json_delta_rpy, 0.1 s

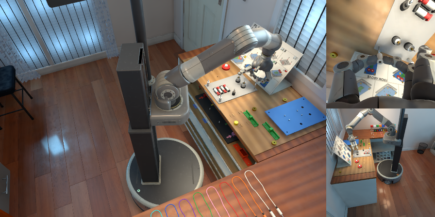R 611 282 905, -4 4 -100, -70 71 6, 10, tips 0 -19 157, 30 108 170, 0 14 159, -30 98 175. Base. Camera 85 -848 1955, -5 65 -76, 100 1 -5

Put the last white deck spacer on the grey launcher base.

{"arm": {"position": {"x": 0.1, "y": 0.0, "z": -5.9}, "rotation": {"roll": 0.1, "pitch": 0.1, "yaw": 0.3}, "grip": 0.00}}
